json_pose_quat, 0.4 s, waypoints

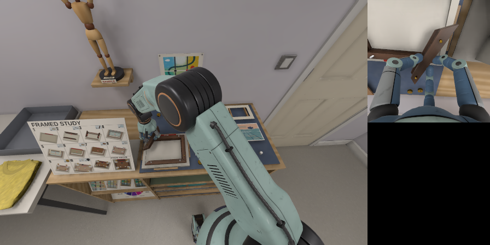R 454 357 84, 0 0 -100, 43 90 0, 20, tips 0 -22 147, 13 10 145, -13 10 145. Base. Camera 43 205 737, 61 -4 -80, -7 -100 0
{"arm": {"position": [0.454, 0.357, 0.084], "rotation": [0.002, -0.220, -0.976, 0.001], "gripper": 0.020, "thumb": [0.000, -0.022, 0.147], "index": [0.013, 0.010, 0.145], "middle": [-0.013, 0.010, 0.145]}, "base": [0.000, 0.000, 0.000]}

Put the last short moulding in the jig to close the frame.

{"arm": {"position": [0.399, 0.392, 0.066], "rotation": [0.003, -0.006, -1.000, 0.002], "gripper": 0.004, "thumb": [0.000, -0.015, 0.144], "index": [0.012, 0.006, 0.144], "middle": [-0.012, 0.007, 0.144]}}
